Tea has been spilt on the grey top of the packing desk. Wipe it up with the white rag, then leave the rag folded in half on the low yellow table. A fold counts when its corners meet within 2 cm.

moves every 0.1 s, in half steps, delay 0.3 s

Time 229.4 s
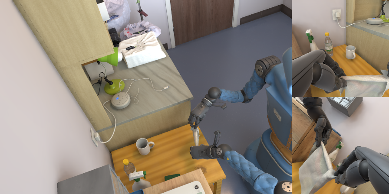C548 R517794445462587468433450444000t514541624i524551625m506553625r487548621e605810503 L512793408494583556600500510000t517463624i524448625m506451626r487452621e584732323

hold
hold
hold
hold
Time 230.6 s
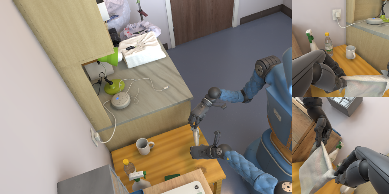C548 R517794445462587468433450444000t514541624i524551625m506553625r487548621e605810503 L512793408494583556600500510000t517463624i524448625m506451626r487452621e584732323

hold
hold
hold
hold
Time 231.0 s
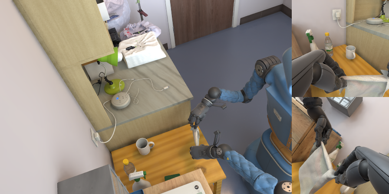C548 R517794445462587468433450444000t514541624i524551625m506553625r487548621e605810503 L512793408494583556600500510000t517463624i524448625m506451626r487452621e584732323

hold
R516510490500498500500e516508490 L508510491
R531526479500496500500 L513524482503500500500
R540536471502494501500 L518534476
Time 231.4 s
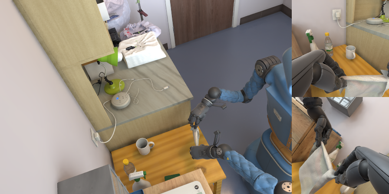C548 R517794445462587468433450444000t514541624i524551625m506553625r487548621e605810503 L512793408494583556600500510000t517463624i524448625m506451626r487452621e584732323

R543540468502492501500 L519538474503500500500
R539546473500492500500 L514546478504498501500e513536485
R531550479500492500500 L506552484504496501500
R515552489501494498500 L494554498504496501500
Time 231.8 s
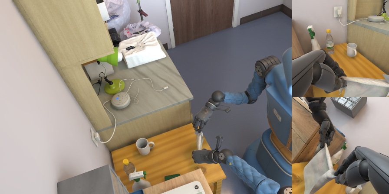C548 R524802440463587467436450441000t514541624i524551625m506553625r487548621e615811501 L515800404495582557600500510000t517463624i524448625m506451626r487452621e587738318

R499550502503496497500 L482552508504494501500
R487546512 L476548516504492501500
R480540517501498498500e488496511 L474542518504492501500
R476538519503498497500 L472538521504492501500
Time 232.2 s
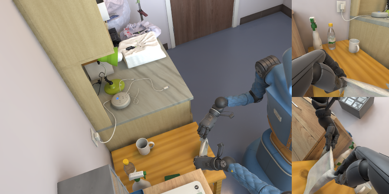C548 R528814437466588466438452438000t514541624i524551625m506553625r487548621e621811503 L514812403492580560599500513000t517463624i524448625m506451626r487452621e588749319

R473536519503500497500 L470538522504492501500
R473534522504500498500 L470538522504492501500
R473532522504500498500 L470536522503492503500
R472532521503500497500 L469536524503492503500e489530556
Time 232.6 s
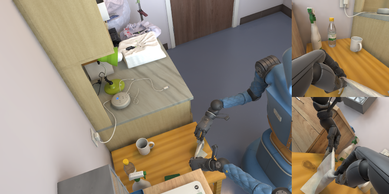C548 R522823441468589467438454437000t514541624i524551625m506553625r487548621e618810506 L507822408488578562598500519000t517463624i524448625m506451626r487452621e586759328

R472532521503500497500 L468536522504492501500
R473534522 L468536522503490500500
R473532522504500498500 L470534522502490501500
R477528517 L476528519503492503500
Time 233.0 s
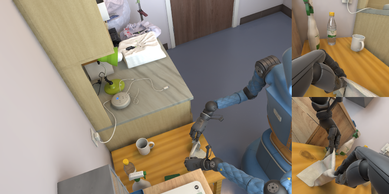C548 R516831446470590469437457435000t514541624i524551625m506553625r487548621e613809509 L499831413484576563597500524000t517462624i524448625m506451626r487452621e584766339

R483520514501500498500 L481522513
R491510508 L491512508502498501500
L499500502502498501500
hold
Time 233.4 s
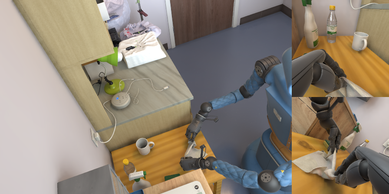C548 R510838450471591470437459435000t514541624i524551625m506553625r487548621e608808511 L493838417481575564596500530000t517463624i524448625m506451626r487452621e584771352

hold
hold
Lt501485494i499508497m500501497r500496500
Lt500500498i501495500m500489500r499486501
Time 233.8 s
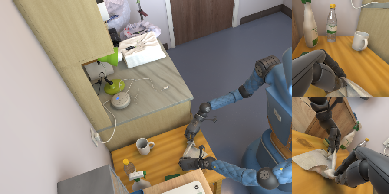C548 R510839450471591471436459435000t514541624i524551625m506553625r487548621e608808511 L493839418480574564595500530000t517463624i524448625m506451626r487452621e584772353

Lt500510499i501486500m500486499r499484500
Lt500512500i501484500m500486500r499489500
Lt500512500i501487499m500489499r499492499
L504496501t500505500i500495499m500494500
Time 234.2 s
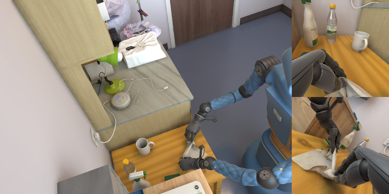C548 R510839450471591471436459435000t514541624i524551625m506553625r487548621e608808511 L493839417480574564595500530003t517463623i524444625m506443625r486441622e584772353

hold
Li500501500
Lr500499500
hold
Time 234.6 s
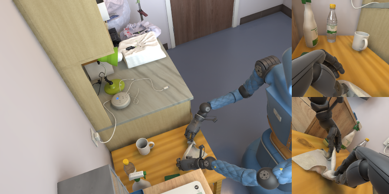C548 R510839450471591471436459435000t514541624i524551625m506553625r487548621e608808511 L493839418480574564595500530025t517474623i525432624m506433624r486433621e584772353

hold
hold
hold
L503494497
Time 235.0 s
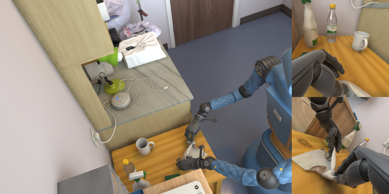C548 R510839450471591471436459435000t514541624i524551625m506553625r487548621e608808511 L493839418480574564595500530024t517474623i525433624m506433624r486433621e584772353

L505478488
L511462478
L518456476496500499500
L524458484489502498500
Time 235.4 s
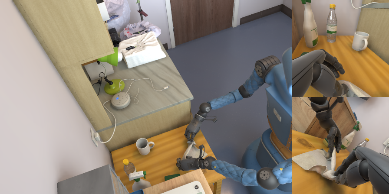C548 R510839450471591471436459435000t514541624i524551625m506553625r487548621e608808511 L493837417480574564595500530024t517474623i525433624m506433625r486433621e584771351

L535470499480506499500
L543484511471506496500
L548492520467506495500
L550496525467508495500
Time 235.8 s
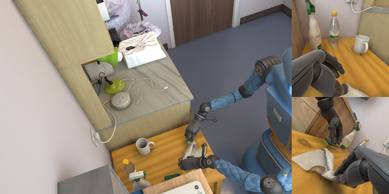C548 R510839450471591471436459435000t514541624i524551625m506553625r487548621e608808511 L498829413481580557596502529024t517474623i525433624m506433625r486433621e583766341

L549498526467508495500e482474530
L550500527466506494500e480474538
L550500527464506496500
L549502526464508496500e490496542
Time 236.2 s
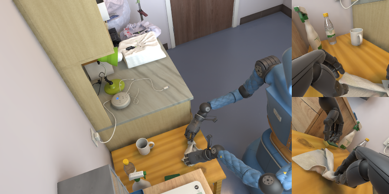C548 R510839450471591471436459435000t514541624i524551625m506553625r487548621e608808511 L509829418487592536597505523024t517474623i525433624m506433625r486433621e580760344

L547500525467508495500e498508543
L543500524470506495500e502516541
L533500517479504497500e501516533
L521498510486502498500e501514520
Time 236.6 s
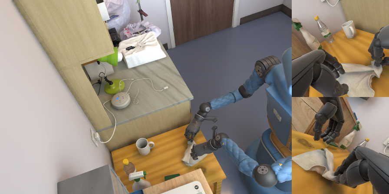C548 R510839450471591471436459435000t514541624i524551625m506553625r487548621e608808511 L519830423491599511598507516024t517474623i525433624m506433625r486433621e578759353

L512496505
L506498502
hold
hold
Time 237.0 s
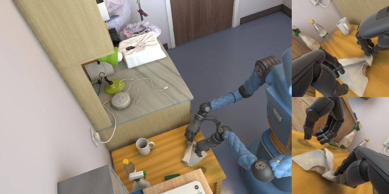C548 R510839450471591471436459435000t514541624i524551625m506553625r487548621e608808511 L524831425493600499599507514024t517474623i525433624m506433625r486433621e578761358

L497516503501500496500e509520508
L495534506501500493500e517540517
L495538506501500493500e518544518
L495534503502500494500e520540517
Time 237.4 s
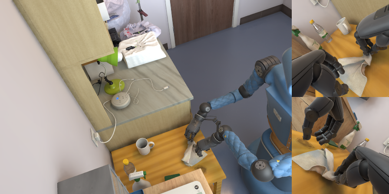C548 R510838450471591471436459435000t514541624i524551625m506553625r487548621e608808511 L524832426494600499599506514024t517474623i525433624m506433625r486433621e579763358

L497530503e518534516
L502526501e515526513
L503524500500500500500e512524510
L501520498e512520510
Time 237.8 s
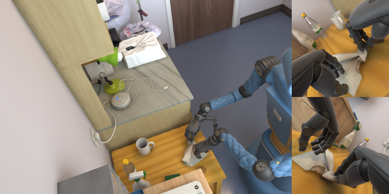C548 R510838450471591471436459435000t514541624i524551625m506553625r487548621e608808511 L523841427499600500599501514024t517474623i525433624m506433625r486433621e583772362

L501512498e508512507
hold
hold
hold
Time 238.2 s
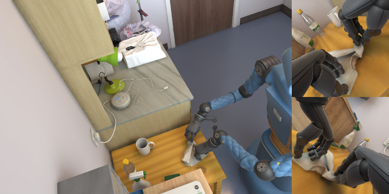C548 R510838450471591471436459435000t514541624i524551625m506553625r487548621e608808511 L523846427499600500599501514024t517474623i525433624m506433625r486433621e585776364

hold
hold
L501498498
L501500498
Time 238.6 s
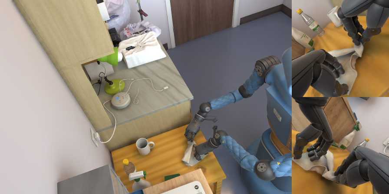C548 R510839450471591471436459435000t514541624i524551625m506553625r487548621e608808511 L523846427499600500599501514024t517474623i525433624m506433625r486433621e585776364

L503502500
L503502500
hold
L503502500
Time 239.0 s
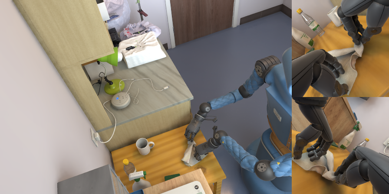C548 R510839450471591471436459435000t514541624i524551625m506553625r487548621e608808511 L523846427499600500599501514024t517474623i525433624m506433625r486433621e586776364

hold
Lt501498500i500501500m500501500r500505500
Lt501494499i500503499m500502499
Lt501491498i500505499m500503499
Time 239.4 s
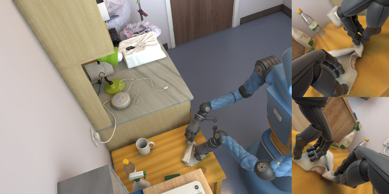C548 R510839450471591471436459435000t514541624i524551625m506553625r487548621e608808511 L523846427499600500599501514024t516474623i525433624m506433624r486433621e586776364

L501502498r500502500
Lt501494499i500502500r500502500
Lt500499500
Lt500498500i500501500m500501500
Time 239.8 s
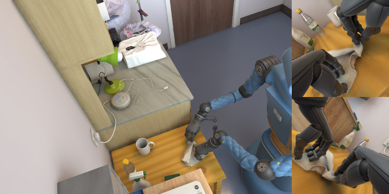C548 R510839450471591471436459435000t514541624i524551625m506553625r487548621e608808511 L523847427500600500599500514015t517468622i525437624m506435624r486437621e586776364

Lt501491498i500505499m500503500r500501500
L501502498t502485496i499508498m500505499r500501500
Lt502486496i499508498m500505499r500502500
L504502498t501490497i499506498m500505499r500503500
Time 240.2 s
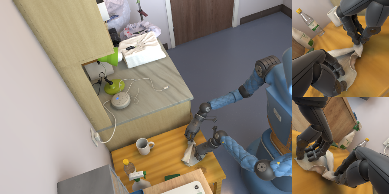C548 R510839450471591471436459435000t514541624i524551625m506553625r487548621e608808511 L523847427499600500599501514010t517465622i525439623m506436624r486439621e586776364

Li500505499m500504500r500504500
Lt500495498i500506499m500504500
L504502498t501495498r500503500
Lt501493498i499508498m500503500r500503500
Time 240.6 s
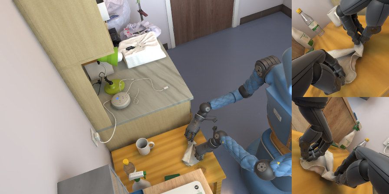C548 R510839450471591471436459435000t514541624i524551625m506553625r487548621e608808511 L523847427499600500599501514000t518453619i524444622m506442623r486442621e586776364

Lt501493497m500503499
Lt501492497i499508497r500502500
Lt502491497i499509497m500503499r500502500
hold
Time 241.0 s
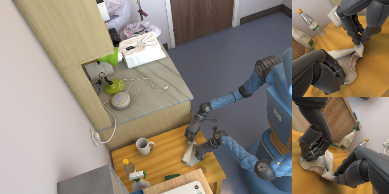C548 R510839450471591471436459435000t514541624i524551625m506553625r487548621e608808511 L522847427499600500599501514000t517454619i524445623m506446622r487446621e586776364

hold
Lt502491496r500501500
Li499510497m500502500r500501500
hold
L504500498r500501500
L504488498t502490496i499510496m500503499r500501500e504508498
L504476495e507510492
L506466490i499510496r500501500
L507466482t502490496
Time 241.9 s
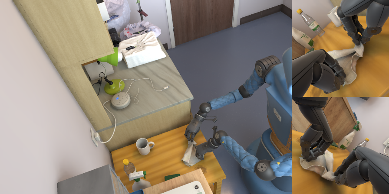C548 R510839450471591471436459435000t514541624i524551625m506553625r487548621e608808511 L523846427499600500599501514000t517453620i524445624m506447623r487449621e586777364

L507468480r500501500
L506472481t503489496
Li499511496
L503494497m500503499
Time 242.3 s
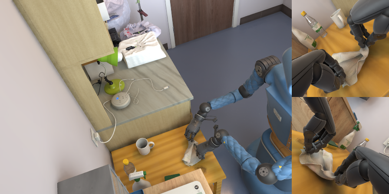C548 R510838450471591471436459435000t514541624i524551625m506553625r487548621e608808511 L524839424499600500599501514000t516453620i524445624m506448623r487450621e586776358

Lt503489495r500501500
hold
Li499512495
R501490498500502500500 L500490497500502503500
R497470497500504500500 L495470493499504507500
R494450495500508503500 L490450487500508513500
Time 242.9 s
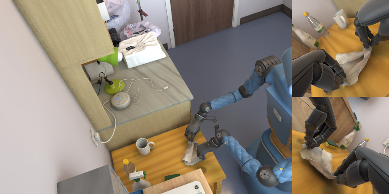C548 R510839450471591471436459435000t514541624i524551625m506553625r487548621e608808511 L524838422499600500599501514000t516453621i524445625m506448623r487451621e586776357

R489430491500512503500e492508469 L486432483499512520500
R488418490499514502500e487510463 L481420479499514523500
R487412491497514503500e479506466 L481418479499514523500e491464455
R487414491497514503500e473504467 L481418479499512523500e491464458
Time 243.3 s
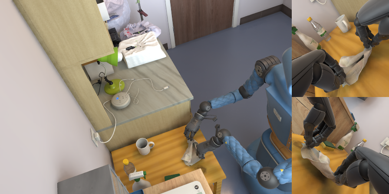C548 R509831450469591472434458438000t514541624i524551625m506553625r487548621e608809508 L522830421492600500599508509000t516453621i524446625m506448623r487451621e585772351

R487414491497514503500 L480416480499512523500e494466461
R488414490500514503500 L480416480500512521500e499468462
R488414490500514503500 L480418480503510521500e499468465
R488420490497514503500 L482424484501510520500e500470469
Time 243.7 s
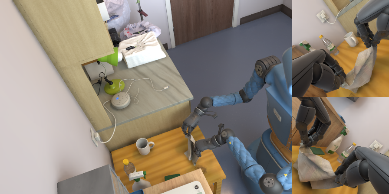C548 R505812448465590474428456446000t514541624i524551625m506553625r487548621e603810500 L517812416474597500597526499000t516453621i524446625m506448623r487451621e583764341

R491438492497510503500e461490487 L485440487500508516500e501478477
R494456495499506502500e469490500 L489458491501506511500e500486484
R498478499 L498480496
L501492498
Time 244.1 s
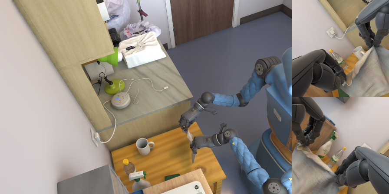C548 R502795446460589476424454455000t515541624i524551625m506553625r487548621e594808495 L512795412460591504591540491000t516453621i524446625m506448623r487451621e583758334

hold
hold
hold
hold
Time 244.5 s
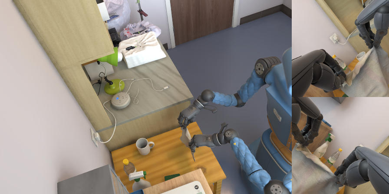C548 R501791446460589477423454456000t515541624i524551625m506553625r487548621e592808495 L511791412457590505589543490000t516453621i524446625m506448623r487451621e583757333

hold
hold
hold
hold
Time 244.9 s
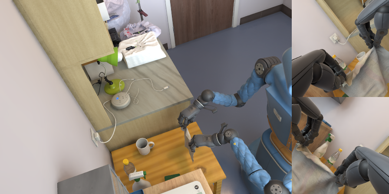C548 R501791446460589477423454456000t515541624i524551625m506553625r487548621e592808495 L510791412457590505589543490000t516453621i524446625m506448623r487451621e583757333

R501496498
hold
hold
hold
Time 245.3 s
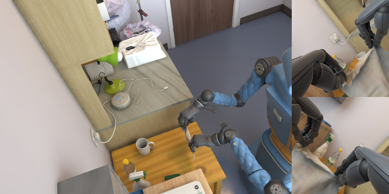C548 R501791446460589477423454456000t515541624i524551625m506553625r487548621e592808495 L511791412457590505589543490000t516453621i524446625m506448623r487451621e583757333

hold
hold
hold
hold
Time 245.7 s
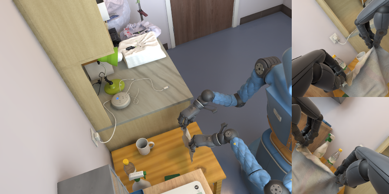C548 R501791445460589477423454456000t515541624i524551625m506553625r487548621e592808495 L511791412457590505589543490000t516453621i524446625m506448623r487451621e583757333

hold
hold
hold
hold
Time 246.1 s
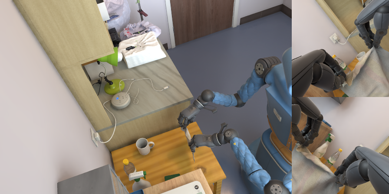C548 R501791445460589477423454456000t515541624i524551625m506553625r487548621e592808495 L511791412457590505589543490000t516453621i524446625m506448623r487451621e583757333

hold
hold
hold
hold
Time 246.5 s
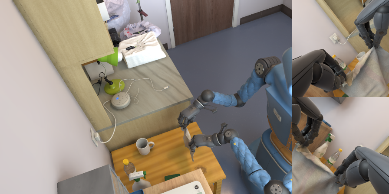C548 R501791445460589477423454456000t515541624i524551625m506553625r487548621e592808495 L511791412457590505589543490000t516453621i524446625m506448623r487451621e583757333

hold
hold
hold
hold
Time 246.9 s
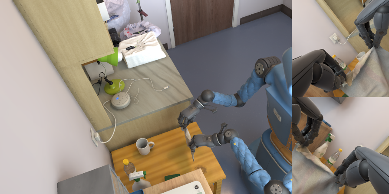C548 R501791445460589477423454456000t515541624i524551625m506553625r487548621e592808495 L510791412457590505589543490000t516453621i524446625m506448623r487451621e583757333

hold
hold
hold
hold
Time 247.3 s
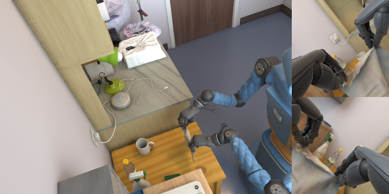C548 R501791445460589477423454456000t515541624i524551625m506553625r487548621e592808495 L510791412457590505589543490000t516453621i524446625m506448623r487451621e583757333

hold
hold
hold
hold
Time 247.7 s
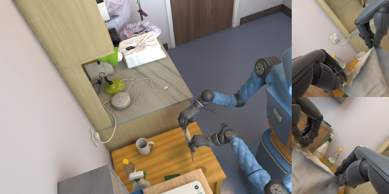C548 R501791445460589477423454456000t515541624i524551625m506553625r487548621e592808495 L510791412457590505589543490000t516453621i524446625m506448623r487451621e583757333

hold
hold
hold
hold
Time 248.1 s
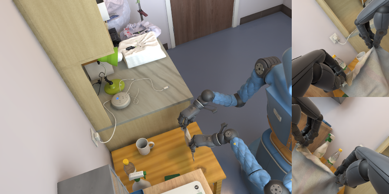C548 R501791445460589477423454456000t515541624i524551625m506553625r487548621e592808495 L511791412457590505589543490000t516453621i524446625m506448623r487451621e583757333

hold
hold
hold
hold
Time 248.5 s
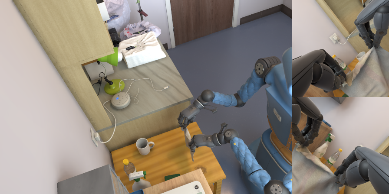C548 R501791445460589477423454456000t515541624i524551625m506553625r487548621e592808495 L510791412457590505589543490000t516453621i524446625m506448623r487451621e583757333

hold
hold
hold
hold
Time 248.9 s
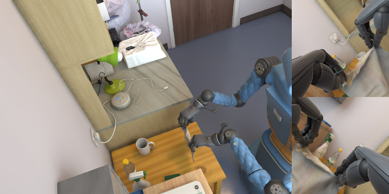C548 R501791445460589477423454456000t515541624i524551625m506553625r487548621e592808495 L510791412457590505589543490000t516453621i524446625m506448623r487451621e583757333

R483504498499502504500 L487500497500500506500
R460512495496502507500 L468506494502502510500
R443518490495500509500 L454512492502502513500
R437524491495502512500 L450516491503502515500e502514510
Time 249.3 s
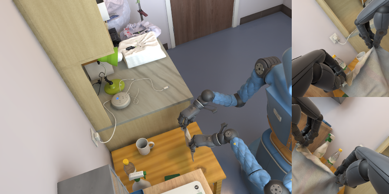C548 R501791445459588477423453456000t515541624i524551625m506553625r487548621e592808494 L510791412456590505589544490000t516453621i524446625m506448623r487451621e583757333

R447540497494502513500 L464530496503506515500
R469554502492502512500 L485544503503510515500
R505560510495504509500 L512554508501510511500
R532556515e546512532 L535556512500510506500e521540494
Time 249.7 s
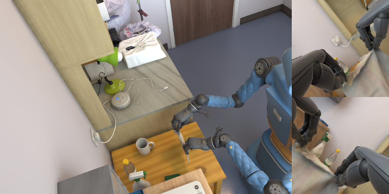C548 R487797444452584474426446459000t515541624i524551625m506553625r487548621e590807493 L499795410448585507584553489000t516452621i524445625m506448623r487451621e584761335

R547552516e551510539 L548552512500510503500e521534491
R551552515500502500500e557510525 L551550512502510501500e523534491
R554548514e559508517 L552548513500510500500
R555546516500502500500 L554548514498510499500
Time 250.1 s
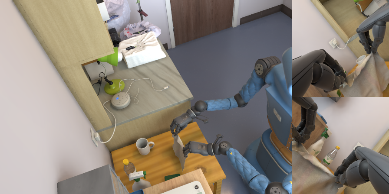C548 R489810446448581473429441462000t515541624i524551625m506553625r487548621e600810499 L503807412443581512579558483000t516452620i524446625m506448623r487451621e588770334

R555546516 L554548514501510498500
R555546516 L554548514501512498500
R552540516500502500500 L551542515500512500500e521524494
R551536515 L548536512498510499500e517518496
